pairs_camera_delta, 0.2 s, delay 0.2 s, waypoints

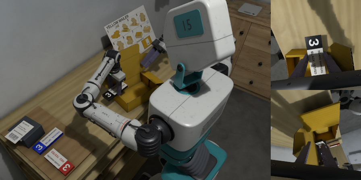R 54 -154 1370, -65 75 14, 33 44 -84, 40. L -116 2 1320, -2 64 77, -73 -53 42, 55. Base. Camera 1025, 0 -71 -70

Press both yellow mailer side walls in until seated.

R: position x=-3 y=+0 z=+5 rotation rx=-0.1 ry=+0.7 rz=+0.1 | L: position x=-2 y=+0 z=+4 rotation rx=+0.2 ry=-0.2 rz=+0.1 grip=-10 | base forward=+0 left=+0 turn_left=+0.0
